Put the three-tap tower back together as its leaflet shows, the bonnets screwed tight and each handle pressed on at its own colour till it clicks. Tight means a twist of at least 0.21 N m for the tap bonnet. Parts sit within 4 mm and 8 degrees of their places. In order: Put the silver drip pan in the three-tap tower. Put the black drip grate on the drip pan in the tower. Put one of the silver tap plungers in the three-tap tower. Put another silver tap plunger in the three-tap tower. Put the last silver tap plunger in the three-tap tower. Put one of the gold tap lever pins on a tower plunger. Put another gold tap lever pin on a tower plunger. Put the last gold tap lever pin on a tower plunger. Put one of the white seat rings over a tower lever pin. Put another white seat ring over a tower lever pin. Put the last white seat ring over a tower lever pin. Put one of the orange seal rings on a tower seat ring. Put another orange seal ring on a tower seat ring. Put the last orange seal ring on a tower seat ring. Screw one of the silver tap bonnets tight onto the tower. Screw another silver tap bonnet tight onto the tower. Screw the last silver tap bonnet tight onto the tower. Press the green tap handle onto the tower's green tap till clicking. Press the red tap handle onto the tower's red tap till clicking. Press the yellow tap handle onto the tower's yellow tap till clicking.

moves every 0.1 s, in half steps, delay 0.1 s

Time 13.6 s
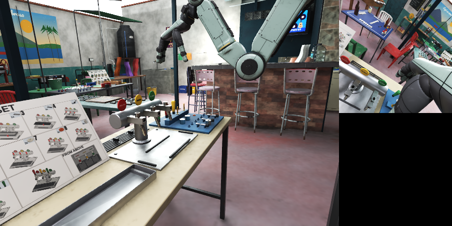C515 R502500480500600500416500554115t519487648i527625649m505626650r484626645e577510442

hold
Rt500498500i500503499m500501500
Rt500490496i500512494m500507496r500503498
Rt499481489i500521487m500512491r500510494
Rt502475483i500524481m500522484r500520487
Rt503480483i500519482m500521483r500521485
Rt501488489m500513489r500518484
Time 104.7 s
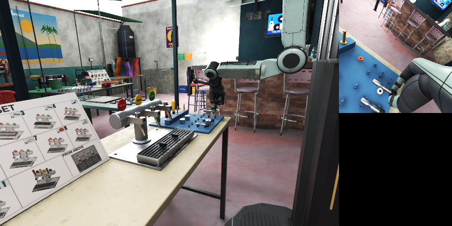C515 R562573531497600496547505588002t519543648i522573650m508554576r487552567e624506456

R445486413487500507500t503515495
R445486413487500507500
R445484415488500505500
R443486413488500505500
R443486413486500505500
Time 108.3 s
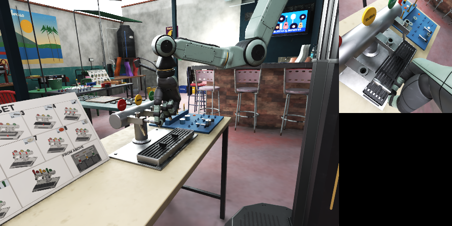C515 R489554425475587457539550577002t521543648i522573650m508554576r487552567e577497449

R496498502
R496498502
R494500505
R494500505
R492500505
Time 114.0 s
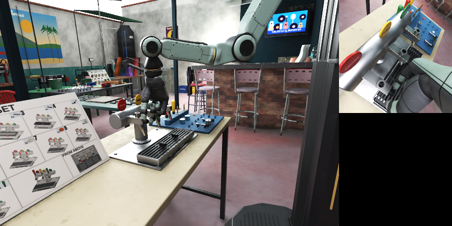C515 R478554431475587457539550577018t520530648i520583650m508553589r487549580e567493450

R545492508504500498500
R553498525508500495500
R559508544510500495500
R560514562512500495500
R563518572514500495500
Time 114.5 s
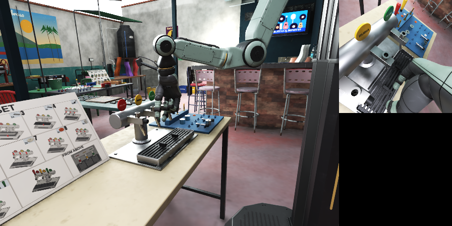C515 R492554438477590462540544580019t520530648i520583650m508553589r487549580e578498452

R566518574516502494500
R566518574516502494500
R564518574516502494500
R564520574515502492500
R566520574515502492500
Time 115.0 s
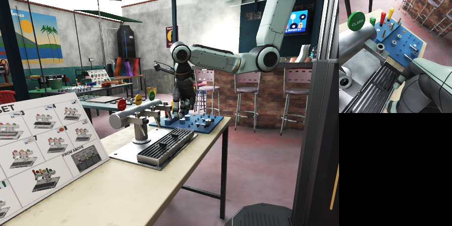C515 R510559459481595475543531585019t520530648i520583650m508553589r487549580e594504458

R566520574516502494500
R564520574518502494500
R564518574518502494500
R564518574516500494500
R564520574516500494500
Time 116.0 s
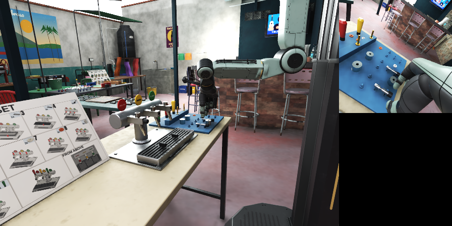C515 R544570500492600501547503588019t520530648i520583650m508553589r487549580e623506461

R514536517
R505532508504500500500
R500520502
hold
hold
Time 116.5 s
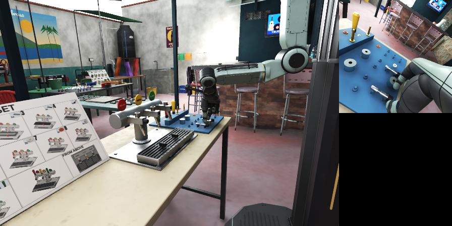C515 R547578503492600504547500588019t520530648i520583650m508553589r487549580e625506460

R500508498
R502518498
R504522498
R504522496
R502522496
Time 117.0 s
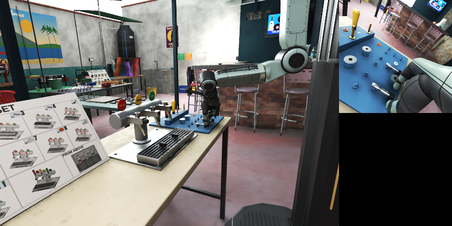C515 R548582503492600504547500588019t520530648i520583650m508553589r487549580e624506460

R502518498
R502510500
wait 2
Ri500499500
Rt500504500i500496500
hold
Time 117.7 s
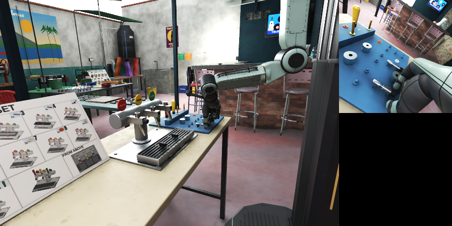C515 R548585502492600504547500588018t520530648i520582650m508553589r487549580e624506460

Ri500496500
Rt500503500i500496500
Ri500496500
Rt500503500i501496500
Rt500503500i501496500
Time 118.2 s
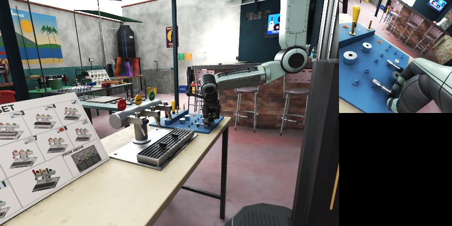C515 R548585502492600504547500588010t520535648i521577650m508553589r487549580e624506460

Ri500501500
Rt499503501i499501500
hold
Rt500504500
Rt500506500
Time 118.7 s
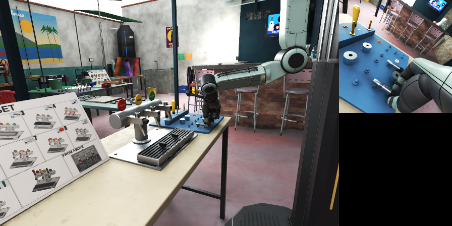C515 R548585502492600504547500588006t519540649i521576650m508553589r487549580e624506460

Rt500506500
Rt500502499i500497499
Rt501507497i502490497m500500498r500500498
Rt502513495i503484495m500500496r500500496
Rt502516494i503483495
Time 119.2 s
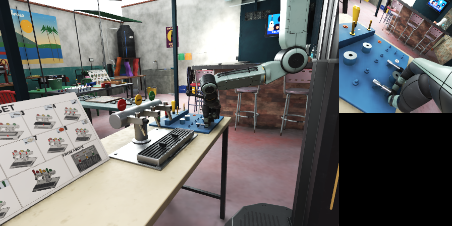C515 R548585502492600504547500588002t519543649i521575650m508553588r487549579e624506460

Rt502515495m500500496r500500496
Rm500500496r500500497
Rm500500496r500500497
R500490500i502485495m500500496r500501497
R500478500
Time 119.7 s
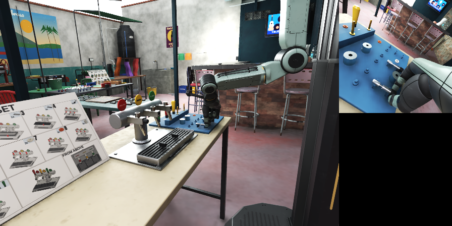C515 R548585502492600504547500588001t520544648i522574650m508553582r487549573e624506460

R500472500m500500497r500501497
R500472500m500500497r500501497
R500472500
R500476500m500501498r500501498
R500486500
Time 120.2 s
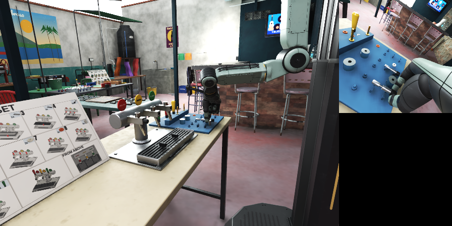C515 R548577502492600504547500588001t519543648i521574650m508553577r487550569e626506460

hold
hold
R486492479494500503500
R467482455488500505500
R454476438485500508500
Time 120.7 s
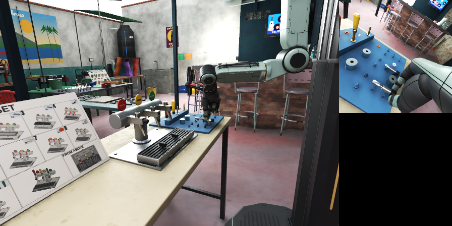C515 R546575499491600501547503588002t519543648i521574650m508554576r487551568e625506460

R445472427483500510500
R440468420481500512500
R440466418479502512500
R440466418477502512500
R438466418477500512500
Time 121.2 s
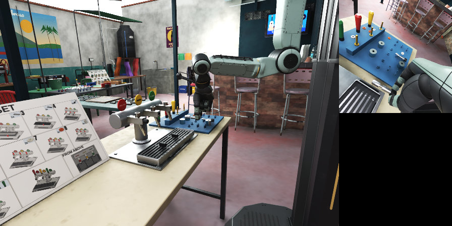C515 R530567477481597486547522586002t519544648i521574650m508554576r487551568e617506461

R438466418477500510500
R438468418477500510500
R438468420479500512500
R440470426481500512500
R448476443483500510500
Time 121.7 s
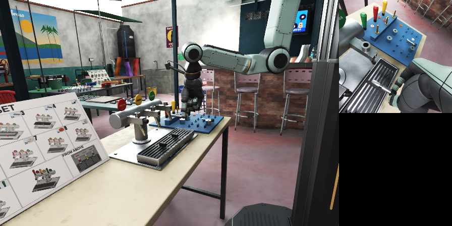C515 R513558455471590468544542579002t519544648i521574650m508554576r487551568e605506460

R456482464487498507500
R464488485
R476496500496500500500
R488498503
hold
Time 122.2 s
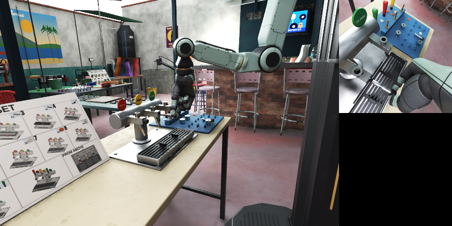C515 R504555448468586461542550576002t519544648i521574650m508554576r487551568e597504458

R500498500500500502500t503515495r500501500
hold
hold
R496500502
R492500503500502500500
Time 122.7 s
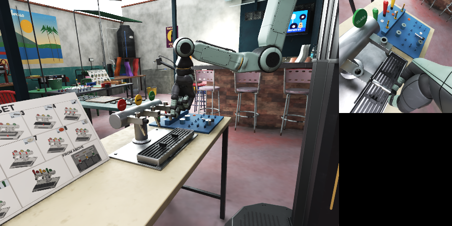C515 R503554448467586461542550576002t520543648i521574650m508554576r487552568e597504458

R490500503
R492500503
R494498503
R496498502
R496500504
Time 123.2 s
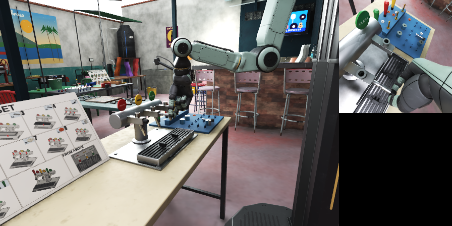C515 R501554449467586461543550575002t520543648i521574650m508554576r487552568e595504458

R496500504
R496500502
R496500502
R494500503
R492500505
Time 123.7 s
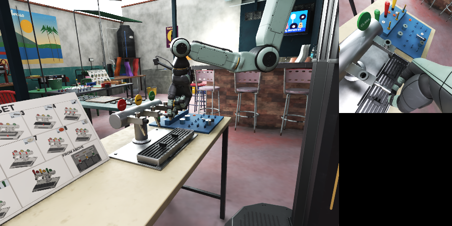C515 R500554450467586461542550575002t520543648i521574650m508554576r487552568e594504458

R490500505
R490498505
R490498505
R491500507
R491500507
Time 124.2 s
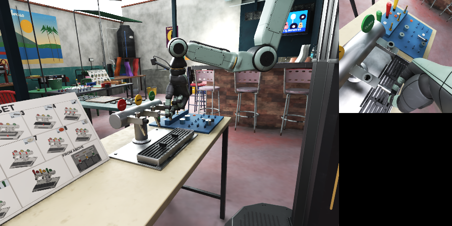C515 R498554451467586461542550575002t520543648i521574650m508554576r487552568e592503458

R490500505
R490498505
R490498505
R490500505
R490500505
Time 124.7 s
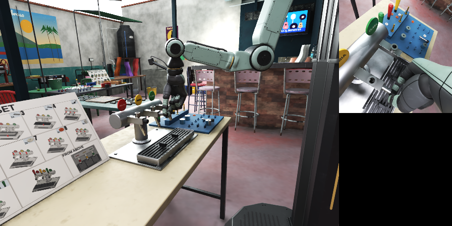C515 R495554453467586461542550575002t520543648i521574650m508554576r487552568e589503458

R490500505
R491500507
R491498507
R490498505
R490500505
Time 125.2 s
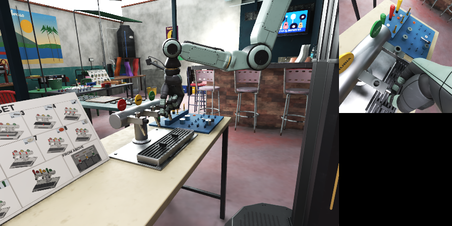C515 R492554454467586461542550575002t520543648i521574650m508554576r487552568e587502459

R490500505
R490500505
R490500505
R490500505
R492498505
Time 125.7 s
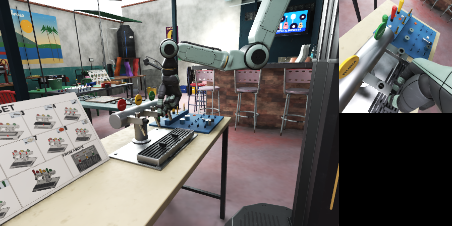C515 R490554455467586461542550575002t520543648i521574650m508554576r487552568e584501459

hold
hold
R496498502500500500500t503511497i501489497
Rt501503499i500497499
Rt500499500i500501500
hold
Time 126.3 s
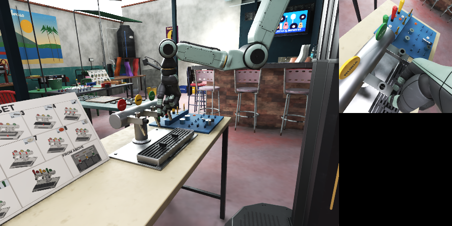C515 R489554456468586461543550575002t519543648i521575650m508554576r487552568e583501459

Rt500499500
Ri500501500
R500500500t501497500i500503500
Rt501489500i499508500m500500502r500498504
Rt501487500i499509500m500498508r500497507
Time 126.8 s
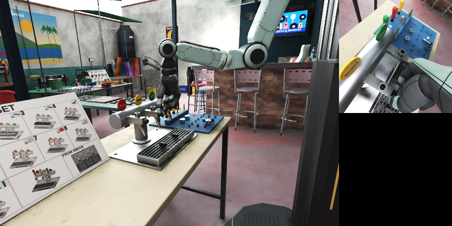C515 R489554456467586461543550575006t518541648i521578650m508554576r487552568e583501459

Rt500491500i499505500m500500507r500497508
Rt500498500i500499500m499500507r500499507
Rm499500503
Ri500497500m500500503r500500503
Rm500500503
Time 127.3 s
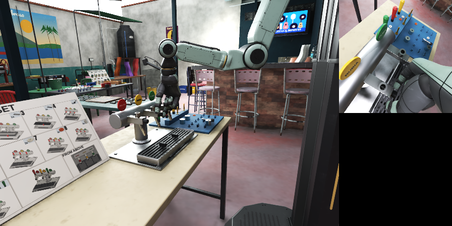C515 R489554456467586461543550575020t519530648i520584650m508553585r487549578e583501459

Ri500498500
Rm500500502
Rm500500502
R502500500t500499500i500501500
R510498495i500501500
R517496490
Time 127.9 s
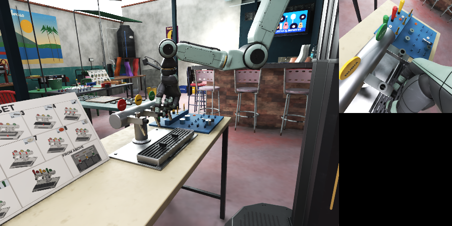C515 R489554456467586461543550575018t519530649i520582650m508553589r487548579e583501459

R527494489
R538494494502500498500
R547496509504500496500
R553500527506500495500
R559508546509500493500
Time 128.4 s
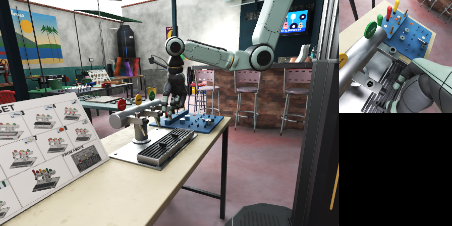C515 R498553455468587463543548576020t519529648i520583650m508553590r487548579e590503459

R560514562511498491500
R563516570511498489500
R565518572513498489500
R564520574513500489500
R564520574513500489500
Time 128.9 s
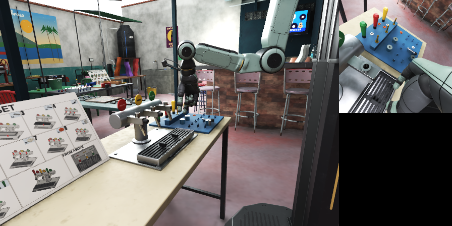C515 R515556472476593471546537581020t519529648i520583650m508553590r487548579e603506461

R564520574515498488500
R564518574515498490500
R564518574513500491500
R566520574515500488500
R566520574515500488500
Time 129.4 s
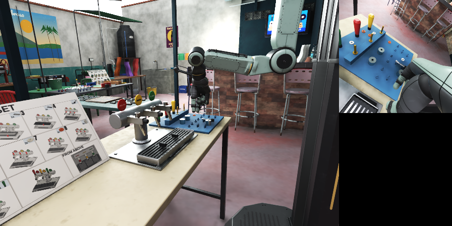C515 R533562493485597481548523585020t519529648i520583650m508553590r487548579e615506462

R564520574515498490500
R564520574515498490500
R563520572515500488500
R557522567513500491500
R548528556511500493500
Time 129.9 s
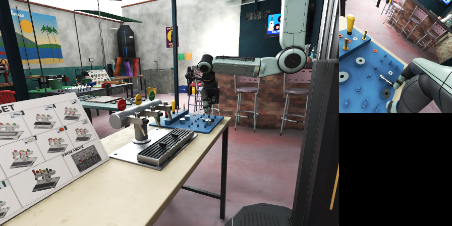C515 R551567514495600493548508587020t519529648i520583650m508553590r487548579e623506459

R534532541510500495500
R523536526508498495500
R509534513
R502528504
R500514500
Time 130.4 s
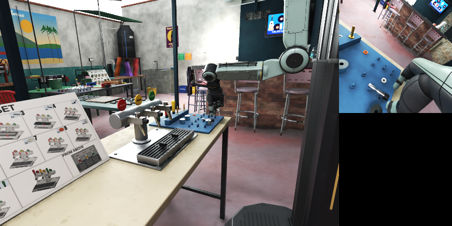C515 R560576524500600499547501588020t519529648i520583650m508553590r487548579e625506457

R500504500
hold
hold
R498508500
R498518502
R498524502502500500500
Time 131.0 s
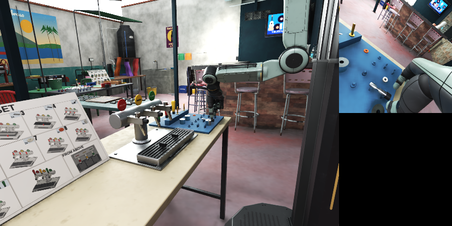C515 R560578524500600500547500588020t519529648i520583650m508553590r487548579e625506457

R500524502
R498522500
R498518500t501500500
R500512500
hold
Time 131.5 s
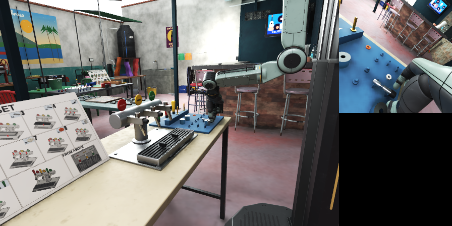C515 R559585524500600500547500588019t519529648i520583650m508553590r487548579e623506458

hold
hold
Rt500503500i500496500
Rt500504500i500494500
Rt500504500
Rt500504500i501494500
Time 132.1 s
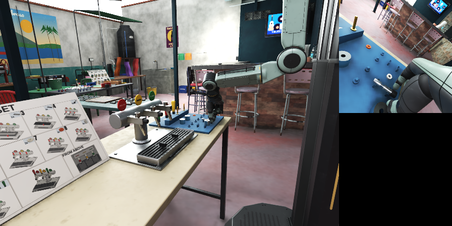C515 R559585524500600500547500588015t520532648i520580650m508553590r487548579e623506458

Rt500503500i501494500
Rt500503500i501494500
Rt500503500i500499499
Rt500504500i500500499
Rt500504500
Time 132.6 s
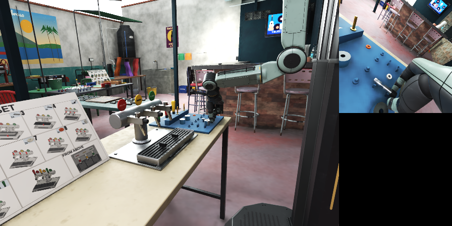C515 R560585525500600500547500588008t520536648i521574651m508553590r487548579e623506458

Rt500504500
Rt500504500i500501500
Rt500501500i500498500
Rt500507498i501491498m500500498r500500498
Rt501512496i502485496m500499496r500500496
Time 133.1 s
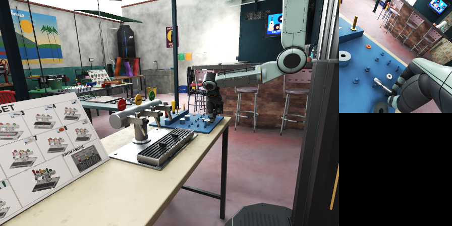C515 R559585524500600500547500588004t520541649i521576650m508553590r487548579e623506458

Rt501515495i502484495
Rt501516495i503484495m500500496r500500496
R500494500t501515495m500500496r500500497
R500484500m500500496r500500497
R500476500m500500496r500501497
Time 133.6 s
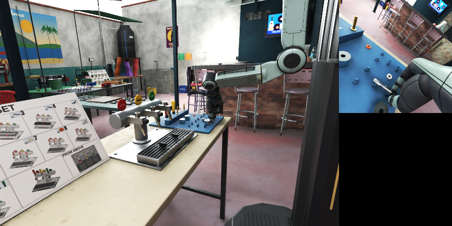C515 R559585525500600500547500588001t520542648i522573650m508553584r487549574e623506458

R500470500
R500470500m500500496r500501497
R500474500
R500482500t503515495m500501497r500501498
hold
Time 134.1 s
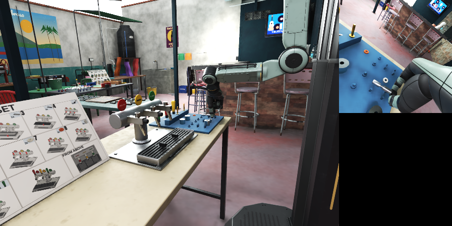C515 R559577524500600500547500588001t519543648i522573650m508553578r487550569e625506457

R500498500m500501498r500502498
hold
hold
R486492479496500502500
R470482457491500507500
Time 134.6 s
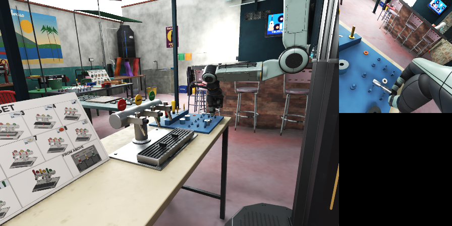C515 R559576525500600500547500588002t520543648i522573650m508554575r487552567e625506457

R454474440485502510500
R447472431481502510500
R442470423479500512500
R440468422479500512500
R440466420477500512500
